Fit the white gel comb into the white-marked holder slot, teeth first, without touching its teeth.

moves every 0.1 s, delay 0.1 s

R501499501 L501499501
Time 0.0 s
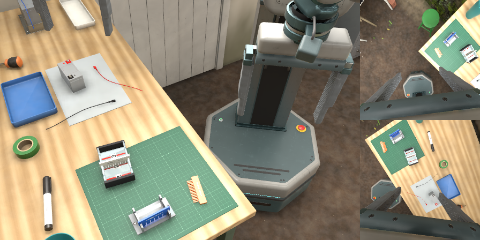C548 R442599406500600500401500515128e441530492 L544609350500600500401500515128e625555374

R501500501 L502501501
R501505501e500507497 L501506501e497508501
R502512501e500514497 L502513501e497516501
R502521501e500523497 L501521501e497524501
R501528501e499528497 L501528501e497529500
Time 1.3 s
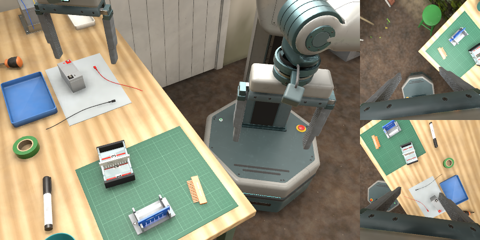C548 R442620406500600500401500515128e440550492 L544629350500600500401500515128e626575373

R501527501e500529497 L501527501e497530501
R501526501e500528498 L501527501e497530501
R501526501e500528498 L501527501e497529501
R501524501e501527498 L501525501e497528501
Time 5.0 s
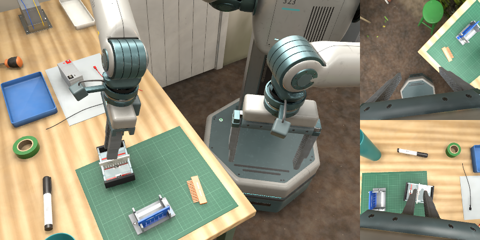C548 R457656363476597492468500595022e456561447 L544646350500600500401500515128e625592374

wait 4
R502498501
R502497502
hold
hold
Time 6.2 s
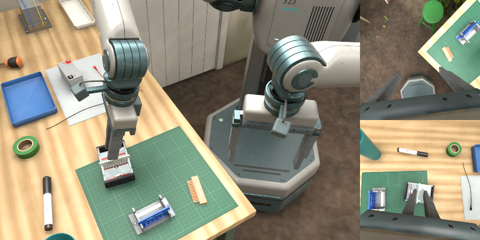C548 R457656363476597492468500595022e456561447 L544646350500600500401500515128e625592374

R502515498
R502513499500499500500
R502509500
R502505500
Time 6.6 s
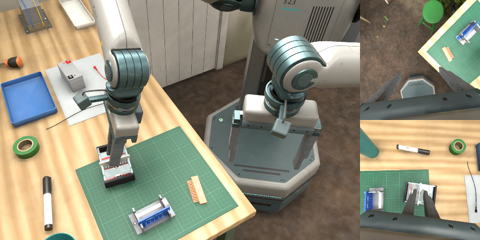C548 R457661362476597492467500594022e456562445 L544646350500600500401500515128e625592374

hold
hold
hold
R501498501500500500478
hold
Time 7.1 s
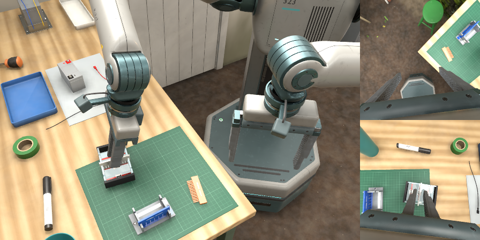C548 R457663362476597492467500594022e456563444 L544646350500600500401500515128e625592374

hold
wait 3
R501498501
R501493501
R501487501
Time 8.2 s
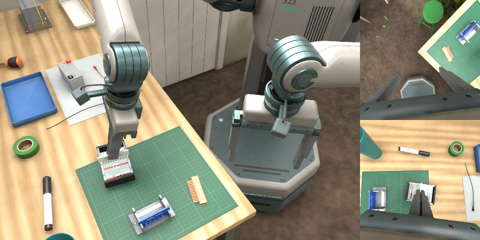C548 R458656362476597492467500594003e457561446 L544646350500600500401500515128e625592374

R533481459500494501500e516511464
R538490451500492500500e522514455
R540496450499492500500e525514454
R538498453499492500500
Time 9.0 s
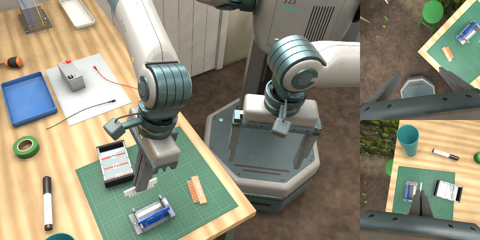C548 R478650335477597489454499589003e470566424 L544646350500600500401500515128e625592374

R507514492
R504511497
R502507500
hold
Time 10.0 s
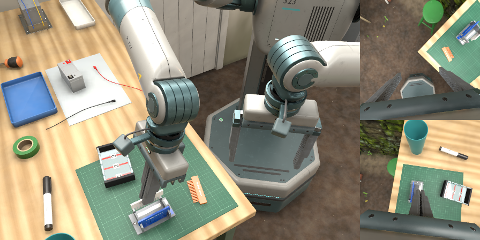C548 R480655332477597488452500588003e470571420 L544646350500600500401500515128e625592374

R501507501
R501506501
R502505501
hold
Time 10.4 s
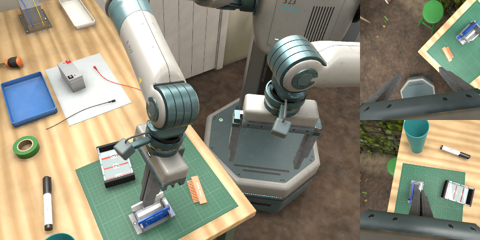C548 R480658332477597487451500587003e470572420 L544646350500600500401500515128e625592374

hold
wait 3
R501500501
R500502501
R500503501
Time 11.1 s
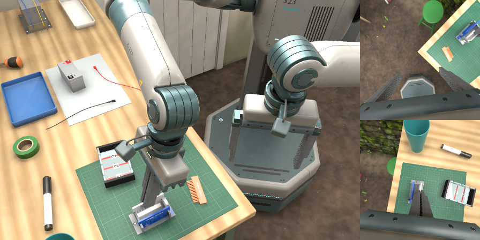C548 R480659332477597487451500587003e470573419 L544646350500600500401500515128e625592374

R500504501
R501504501
R501505501
R501505501
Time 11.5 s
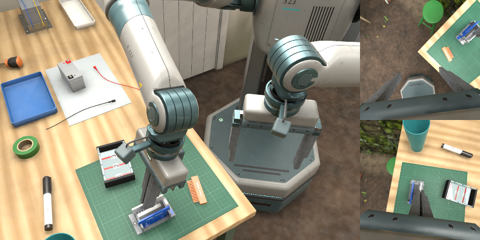C548 R480661332477597487451500587003e470573419 L544646350500600500401500515128e625592374

R501505501
hold
hold
hold
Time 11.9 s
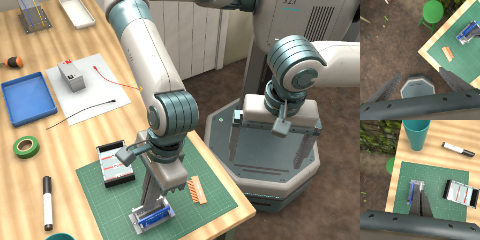C548 R480662332477597487451500587003e470574419 L544646350500600500401500515128e625592374

R501500501500500500516
hold
hold
hold
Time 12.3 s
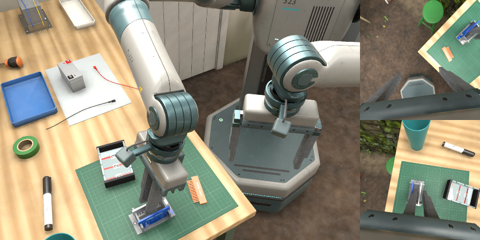C548 R480663332477597488451500587019e470574419 L544646350500600500401500515128e625592374

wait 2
R501494500
R501487500
R501475502
R501462506
R500452512
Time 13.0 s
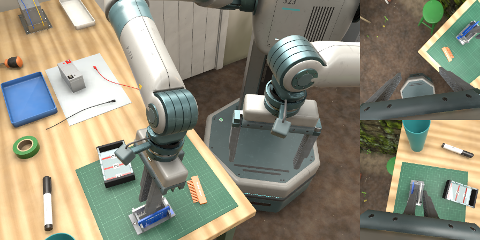C548 R480660332478597487451500587019e470573419 L544646350500600500401500515128e625592374

R499447517
R498450518
R498459515
R499473510
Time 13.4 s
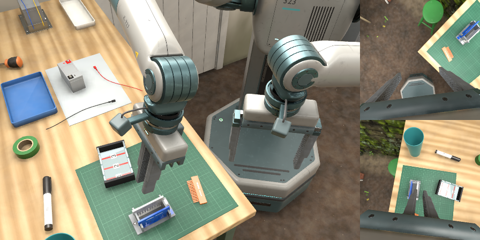C548 R480645336477597487451500587019e469565425 L544646350500600500401500515128e625592374

R500485506
hold
hold
hold
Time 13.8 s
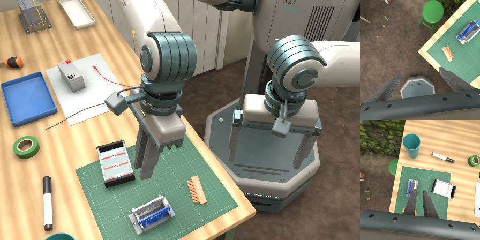C548 R479638338478597487451500587019e469562428 L544646350500600500401500515128e625592374

hold
hold
hold
hold
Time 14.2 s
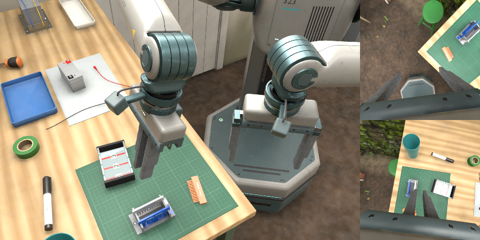C548 R479638339477597487451500587019e469562428 L544646350500600500401500515128e625592374

hold
hold
hold
hold
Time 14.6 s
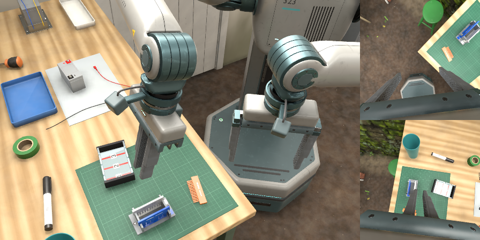C548 R479638339477597487451500587019e469562428 L544646350500600500401500515128e625592374

done
